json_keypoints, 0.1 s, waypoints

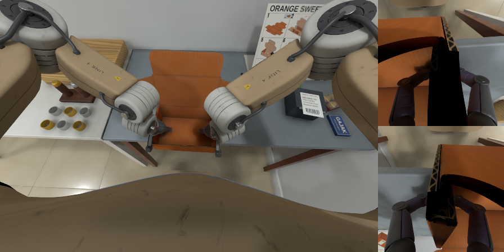R 321 -87 811, 35 -1 -94, 2 100 0, 5, tips 0 -12 127, 0 9 128. L 328 140 803, 34 1 -94, 2 100 1, 4, tips 0 12 129, 0 -9 129. Base. Head 3 63. Camera 83 3 1339, 45 2 -89, 4 -100 0
{"right": {"points": [279.1, -85.8, 923.5, 320.5, -99.2, 811.0, 321.1, -74.3, 811.0], "thumb": [0.0, -12.2, 127.4], "index": [0.0, 9.3, 128.3]}, "left": {"points": [287.5, 139.5, 915.7, 328.0, 152.3, 802.8, 327.7, 128.2, 802.6], "thumb": [0.0, 12.2, 129.1], "index": [0.0, -8.5, 129.4]}, "base": [0.0, 0.0, 0.000], "head": [0.044, 1.103]}

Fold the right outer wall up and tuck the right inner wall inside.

{"right": {"points": [279.1, -87.6, 915.4, 320.2, -98.7, 802.7, 320.7, -78.7, 802.7], "thumb": [0.0, -9.2, 126.5], "index": [0.0, 1.6, 125.1]}, "left": {"points": [285.7, 139.6, 909.1, 328.0, 150.3, 796.9, 327.7, 130.3, 796.7], "thumb": [0.0, -2.8, 120.1], "index": [0.0, 12.3, 114.4]}, "base": [-0.1, 0.0, 0.000]}
